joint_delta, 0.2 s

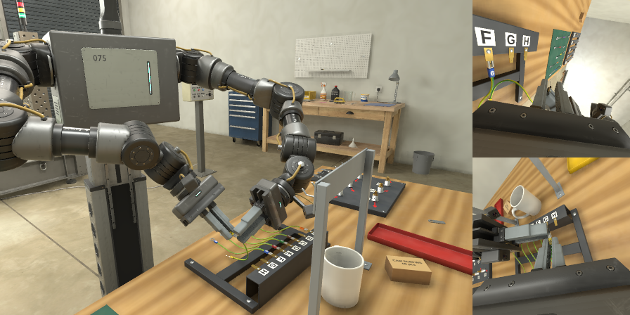R joints 71 13 -95 95 -37 -45 -34, 593 51 120, 58 42 -70, 14 -90 -42, 5. L joints 72 30 -104 72 -10 34 -27, 620 66 124, 9 -90 -43, 7 -42 90, 16. Torso joints 843. Camera 1073 -287 457, -77 58 -27, 60 80 0

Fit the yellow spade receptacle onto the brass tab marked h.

R501491498491488495502495 L503529502514498506498500
